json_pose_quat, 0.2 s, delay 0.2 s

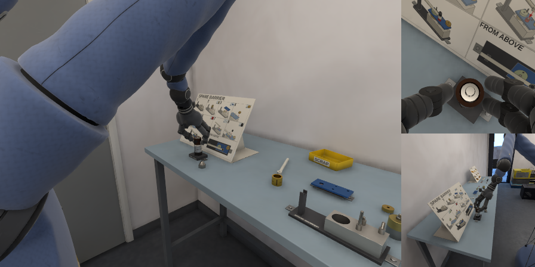R 734 131 95, 48 25 -84, 47 -88 0, 38, tips 0 -30 176, 15 30 178, -15 30 178. Base. Camera 141 -574 389, 63 72 -28, 74 -67 -3
{"arm": {"position": [0.734, 0.131, 0.095], "rotation": [0.068, -0.930, -0.234, -0.276], "gripper": 0.038, "thumb": [0.000, -0.030, 0.176], "index": [0.015, 0.030, 0.178], "middle": [-0.015, 0.030, 0.178]}, "base": [0.000, 0.000, 0.000]}

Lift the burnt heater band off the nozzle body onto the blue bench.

{"arm": {"position": [0.734, 0.131, 0.094], "gripper": 0.028, "thumb": [0.000, -0.029, 0.176], "index": [0.015, 0.023, 0.178], "middle": [-0.015, 0.023, 0.178]}}
